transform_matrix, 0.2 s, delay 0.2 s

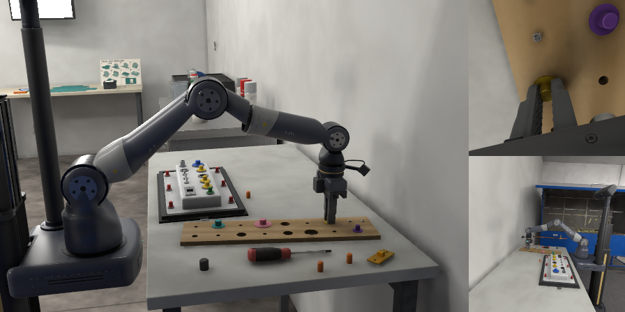R 682 -44 26, -1 0 -100, -2 -100 0, 13. Base. Camera 237 -1196 531, 16 95 -26, 99 -17 -3
matrix: 1.000 -0.017 -0.011 0.682 -0.017 -1.000 0.004 -0.044 -0.011 -0.004 -1.000 0.026; gripper: 0.013
base: 0.000 0.000 0.000

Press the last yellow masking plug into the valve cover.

matrix: 1.000 -0.017 -0.009 0.672 -0.017 -1.000 0.004 -0.032 -0.009 -0.004 -1.000 0.058; gripper: 0.000
